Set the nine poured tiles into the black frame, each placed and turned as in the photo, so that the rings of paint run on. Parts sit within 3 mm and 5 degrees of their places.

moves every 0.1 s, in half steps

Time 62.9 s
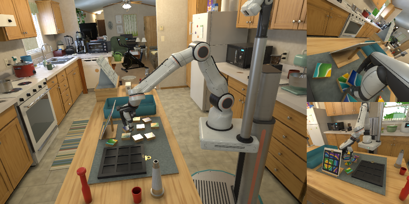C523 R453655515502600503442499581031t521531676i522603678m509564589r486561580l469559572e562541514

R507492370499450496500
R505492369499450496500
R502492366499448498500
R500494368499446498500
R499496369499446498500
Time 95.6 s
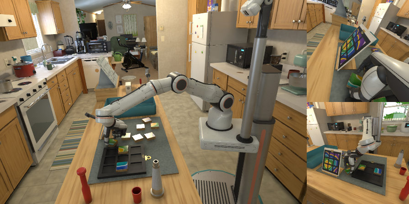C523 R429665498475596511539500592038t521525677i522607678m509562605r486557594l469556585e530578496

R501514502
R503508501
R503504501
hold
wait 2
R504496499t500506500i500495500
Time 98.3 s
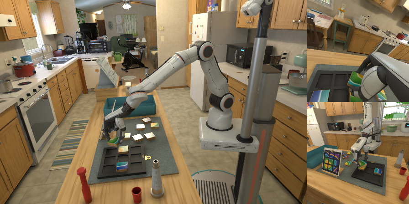C523 R442647469494598481405500531032t521530676i521602678m509564589r486560580l469559573e565540510

R533526467498448501500
R534532469498458501500
R533536474498466501500
R527540480498474501500
R519540487499484498500
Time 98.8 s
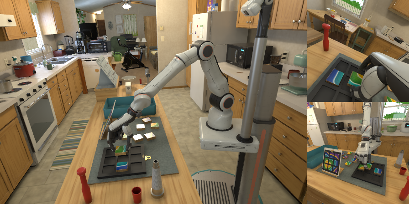C523 R450656460501598482400500494032t521530676i521602678m509564589r485561579l469559573e565540511

R511530494
R507516495497498499500
hold
hold
hold
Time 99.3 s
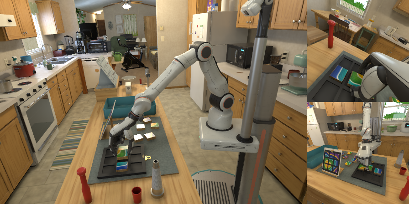C523 R452660459502598481400501491032t521530676i521602678m509564589r485561579l469559572e563541510

R504502494501500502500
R507506489501500504500
R507506489
R503502497
hold
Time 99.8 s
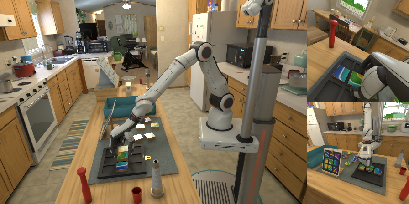C523 R452662457501598482400499491032t521530676i521602678m509564589r485561579l469559572e563542509

hold
R503498501
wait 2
R501500504501500502500
R499502504
R499504504
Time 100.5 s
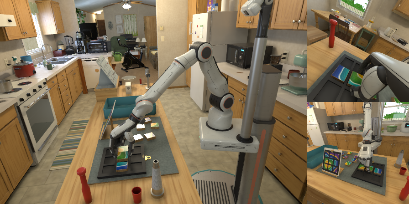C523 R452662457500598482400498491032t521530676i521602678m509564589r485561579l469559572e563542509

R501506502
R504504499
R504502494
hold
R501500502
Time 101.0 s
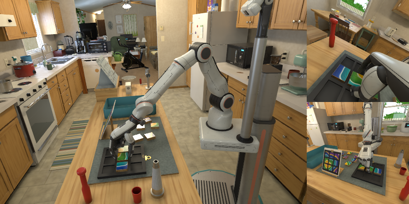C523 R452664457500598482400498491032t521530676i521602678m509564589r485561579l469559572e562542508

hold
hold
hold
Rt501509499i501491499
Rt500503500i500497500
Rt500499500i500501500
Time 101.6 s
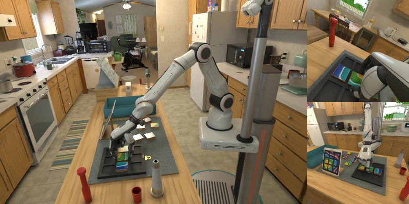C523 R452664457500598482400498491033t521530677i521603678m509564589r485561579l469559572e562542508

R503494501t500499500i500501500
R503484501t500498500i500502500
R503476501t500498500i500502500
R504474505500502500500t500497500i500503500
R508478512502506499500m500498507r500500504l500500503
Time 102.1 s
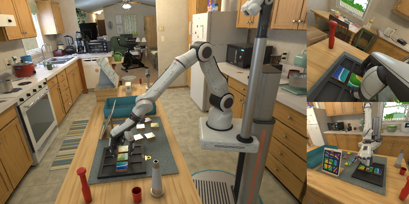C523 R452660457500598482400498492037t521527677i521606678m509564589r485561579l469559572e564541509

R516482520502512499500m500499508r500499506l500499505
R523486528502518499500i501501500m500499508r500498505l502496506
R531490540504524499500m500500508r500497508l501497507
R536488549506530500500m500499507r500498507l500500504
R545488563508542499500m500499506r500498506l500501504
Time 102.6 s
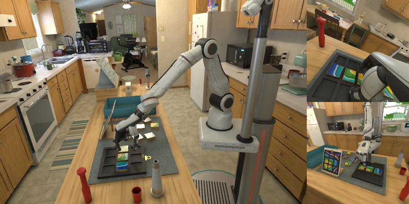C523 R458657466497599484401499511039t521525677i522608678m509562602r486558590l469556581e572537512

R558490579509554497500r500500503l501500502
R564492592509560497500r500500502
R568496597511562494500m500500501r500500501l501499501
R571502598512564492500l501499501
R568506597509564490500
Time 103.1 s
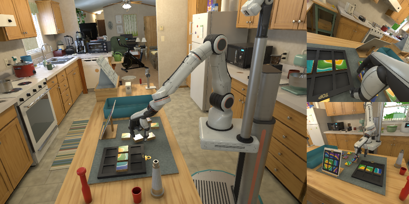C523 R474656490494600493421499561038t521525677i522608678m509562605r486557594l470556584e583533516

R565512594509560490500
R560514587507556489500
R550514569505546490500
R534510549506532492500
R521506529504518494500
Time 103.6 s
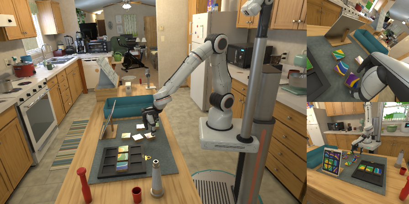C523 R488659510498600499456500590038t521525677i522608678m509562605r486557594l470555584e584533517

R511504513
R504502505501502497500
hold
hold
R502500499
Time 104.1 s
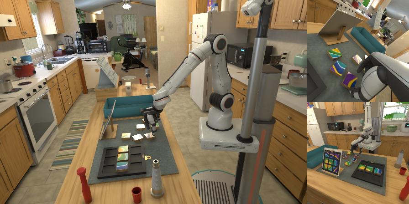C523 R489659512500600500459500591038t521525677i522608678m509562605r486557594l470555584e583533517

R497514499
R492526496
R493532498
R497526499
R501518502
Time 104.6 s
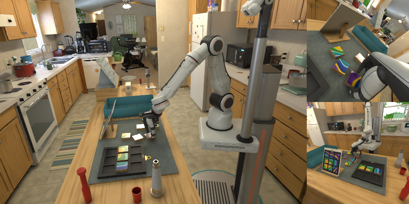C523 R488666511500600500459500591038t521525677i522608678m509562605r486557594l470555584e578535514

R503510501
hold
hold
R501498502
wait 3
Rt501506500i500494500
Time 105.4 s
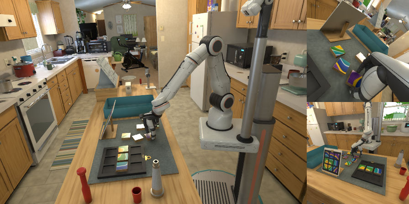C523 R488667511500600500459500591038t521525677i522608678m509562605r486557594l470555584e577535514

R500500500
R500498500i499494500
R500494500t500501499i500497499
R503482501t500505499i501493498m500500498r500500498l500501499
R502470499500498500500t500510498i501489498m500499495r500500496l501500496
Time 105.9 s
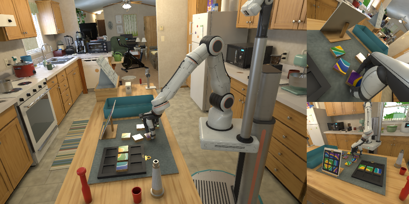C523 R488666511500600500459500591032t521529676i522603678m509562605r486557593l470555584e578535514

R500458494500492500500t501512498r500500496l501501496
R497454484500480500500m500500495r500500496l501501496
R493460468502460499500i501490498m500500495r500500496l501501496
R490472453501442497500r500501496
R485484440499430498500m500500496r500501496l500501497
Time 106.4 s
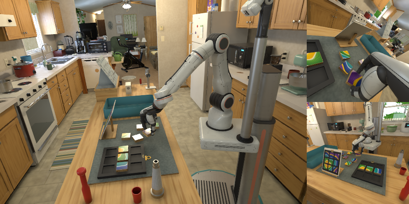C523 R486656504501600501435500576031t521530676i521602678m509561597r486557587l470557578e587532518

R482488432499420498500m500500496r500501496l500501497
R486490429500414500500
R486490431500416500500t500511499m500501496r500501496l500501497
R487494439498426501500
R487496445498436501500
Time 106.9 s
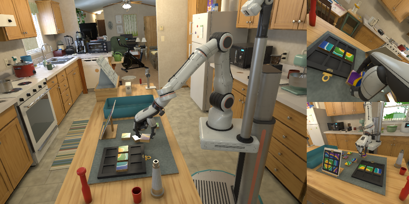C523 R482654486501600505401501511031t521530676i521602678m509562591r486558581l469559573e592531520

R490496455496446501500m500502498r499502499l500501499
R492496465496454501500
R492498471496462501500
R493498473498466501500r500502499
R495500474498470501500
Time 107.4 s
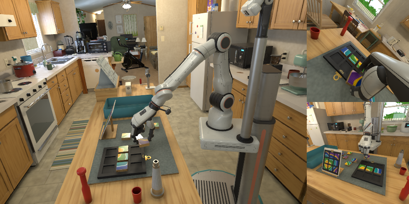C523 R479653475499600506405501469032t521530677i521602678m509564589r486560580l469560572e589532520

R496500476498472501500
R494500477497472499500
R494500477497470499500
R496500476498470501500
R497498473498468501500
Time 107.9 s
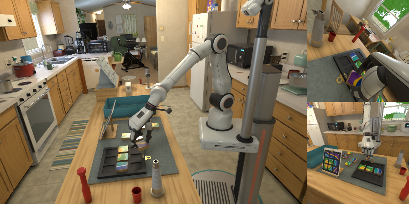C523 R477654468497600506417501444032t521530677i521602678m509564589r486561579l469560572e584533518

R496500470497464499500
R492500465497458499500
R490502459498452501500
R490502453496444501500
R489506445496434501500
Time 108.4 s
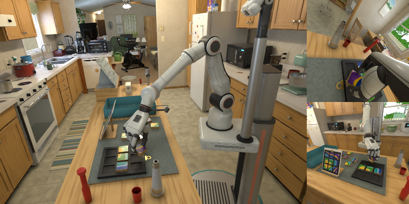C523 R475654458494600505448501415032t521530677i521602678m509564589r486561579l469560572e574536515

R487508439496426501500
R488510441497430499500
R489514451497440499500
R493520467496456499500
R497524480496472499500
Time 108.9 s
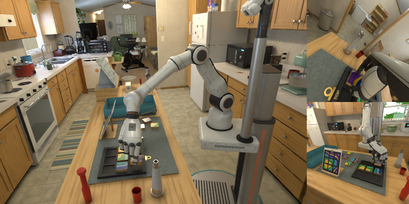C523 R471658444491600501504501400032t521530677i521602678m509564589r486561579l469560572e556546508

R501516491497488499500
R501506497499496498500
hold
R503500501498500501500
hold
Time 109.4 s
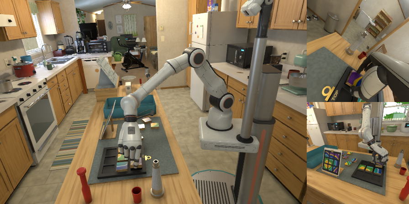C523 R471661442491600499510500400032t521530677i521602678m509564589r486561579l469560572e553548507

hold
R500500500
R500504500503500501500
R500504500
R503502501
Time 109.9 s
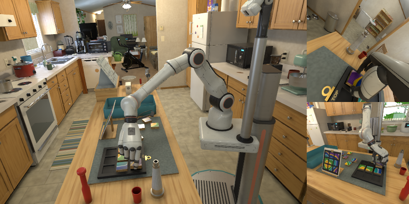C523 R470662442491600500510501400032t521530677i521602678m509564589r486561579l469560572e553548506

hold
hold
hold
R501500502502500499500
R501502504
R501504502
